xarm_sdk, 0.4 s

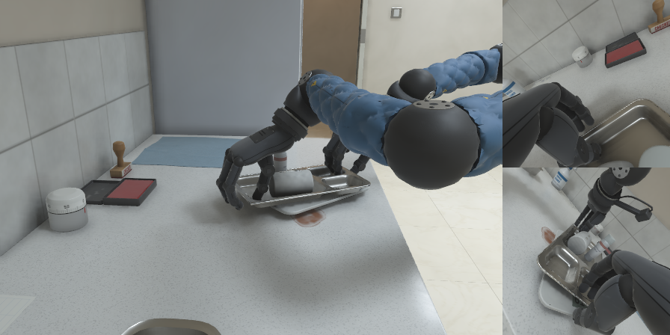R 468 305 39, 20 19 -96, 33 91 25, 23, tips 17 27 123, 25 66 124, 6 67 125, -13 40 66. L 490 551 40, 11 5 -99, -33 -94 -9, 27, tips 17 -23 123, 25 -66 125, 6 -66 124, -14 -66 121. Camera -95 998 345, 74 -59 -33, -62 -78 -1
right.set_servo_cartesian([468.3, 304.6, 38.6, 165.4, 6.8, 158.5])
right.set_gripper_position(204)
right.move_thumb(16.9, 26.8, 123.2)
right.move_index(25.3, 66.1, 124.4)
right.move_middle(5.6, 66.6, 124.8)
right.move_ring(-13.1, 40.0, 66.1)
left.set_servo_cartesian([490.2, 550.7, 40.0, -174.9, -5.1, -20.0])
left.set_gripper_position(239)
left.move_thumb(17.1, -22.6, 123.3)
left.move_index(25.2, -65.8, 124.8)
left.move_middle(5.6, -66.3, 124.2)
left.move_ring(-14.3, -66.1, 120.7)

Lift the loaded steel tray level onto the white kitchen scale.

right.set_servo_cartesian([468.5, 304.0, 44.1, 165.4, 6.8, 158.5])
right.set_gripper_position(203)
right.move_thumb(16.9, 27.4, 123.2)
right.move_index(25.0, 66.2, 124.3)
right.move_middle(5.6, 67.1, 124.2)
right.move_ring(-13.3, 40.3, 65.7)
left.set_servo_cartesian([490.2, 549.9, 43.4, -174.9, -5.0, -20.0])
left.set_gripper_position(241)
left.move_thumb(15.9, -22.7, 124.5)
left.move_index(25.5, -65.7, 124.9)
left.move_middle(5.6, -66.4, 124.2)
left.move_ring(-14.6, -66.1, 120.7)
